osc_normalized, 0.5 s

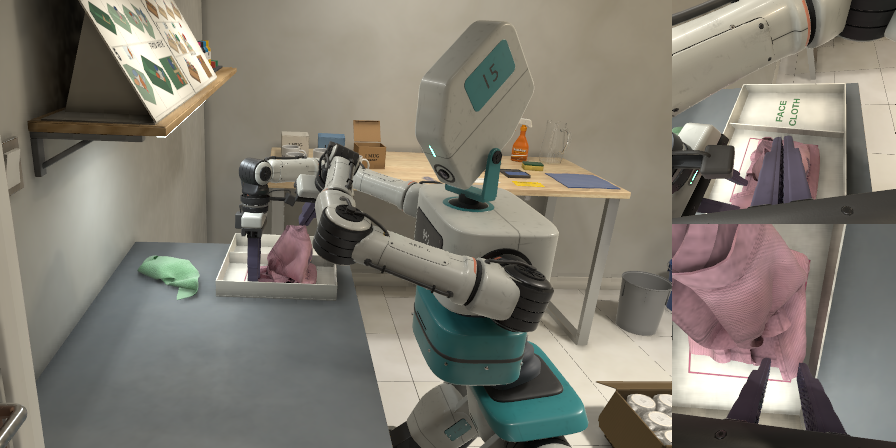R 504 -227 38, 1 8 -100, 7 99 8, 36. L 381 -284 168, 26 -64 -73, -96 -24 -14, 2. Base. Camera 451 1064 632, -10 -94 -33, -99 9 5

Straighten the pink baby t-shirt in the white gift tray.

[0.000, 0.007, -0.102, 0.000, 0.000, 0.000, 0.44, 0.000, 0.000, 0.000, 0.000, 0.000, 0.000, 0.95, 0.000, 0.000, 0.000]
